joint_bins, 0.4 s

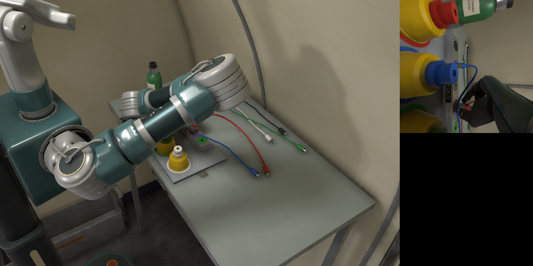R joints 116 19 -122 136 -138 94 -100, 458 -46 61, 43 -55 -72, 85 51 12, 5, tips 14 32 125, 17 59 127, 7 45 63, -10 42 56, -21 38 54. Torso joints 625. Base. Camera -93 -688 794, 50 55 -67, 74 -67 0

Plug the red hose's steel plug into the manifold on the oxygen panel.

134 169 144 126 153 80 108 32 129 126 128 126 133 127 127 128 134 128 127 133 127 128 130 128 128 128 128
